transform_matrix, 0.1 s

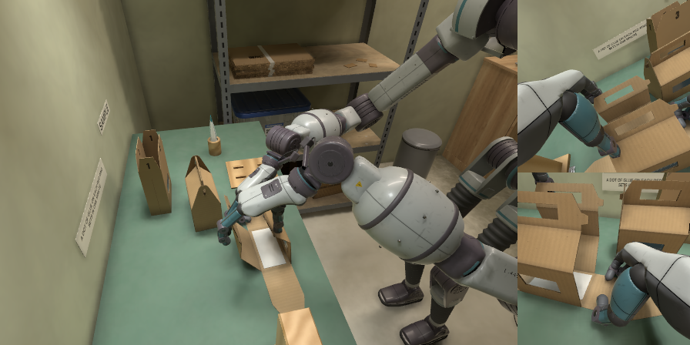R 763 -33 0, -3 51 -86, 100 3 -2, 20, tips 26 30 132, 26 86 133, 9 54 91. L 806 126 149, 13 -9 -99, -99 -6 -13, 101, tips 21 2 155, 30 -116 155, 6 -122 155. Base. Camera 895 598 697, -16 -77 -62, -98 21 0
right matrix: -0.021 0.999 -0.030 0.763 0.862 0.033 0.506 -0.033 0.507 -0.015 -0.862 0.000; gripper: 0.020; thumb: 0.026 0.030 0.132; index: 0.026 0.086 0.133; middle: 0.009 0.054 0.091
left matrix: 0.046 -0.990 0.133 0.806 -0.994 -0.059 -0.091 0.126 0.098 -0.128 -0.987 0.149; gripper: 0.101; thumb: 0.021 0.002 0.155; index: 0.030 -0.116 0.155; middle: 0.006 -0.122 0.155
base: 0.000 0.000 0.000

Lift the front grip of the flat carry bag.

right matrix: -0.015 0.999 -0.040 0.762 0.863 0.033 0.504 -0.033 0.505 -0.027 -0.863 -0.010; gripper: 0.022; thumb: 0.025 0.029 0.133; index: 0.025 0.088 0.135
left matrix: 0.046 -0.990 0.131 0.808 -0.994 -0.059 -0.091 0.125 0.098 -0.126 -0.987 0.148; gripper: 0.100
